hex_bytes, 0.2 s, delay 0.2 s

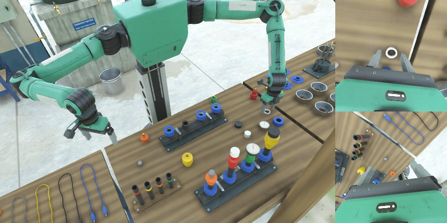R -332 662 507, 0 100 0, -96 0 29, 110. L 479 953 874, -1 100 -1, 92 1 39, 56. Base. Camera 983, -8 72 69, 99 11 0

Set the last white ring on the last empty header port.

80080080080080080000E7FC80B8988008008007D4800800800
